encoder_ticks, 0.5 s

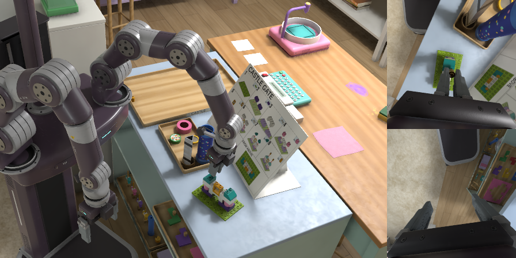R joints -12 13 37 119 0 11 12, 323 -134 148, 0 0 -100, 0 100 0, 94. L joints 13 33 37 80 -5 37 -17, 432 288 117, -14 2 -99, 13 99 0, 15. Torso joints 737. Base. Camera 985 -687 1325, -41 61 -68, 79 61 7
1914,2199,2465,3398,2047,2178,2183,94,2199,2418,2471,2961,1994,2475,1860,15,737,0,0,2048

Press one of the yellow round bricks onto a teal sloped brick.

1914,2199,2465,3398,2047,2178,2183,94,2199,2431,2477,2956,1992,2460,1862,0,737,0,0,2048
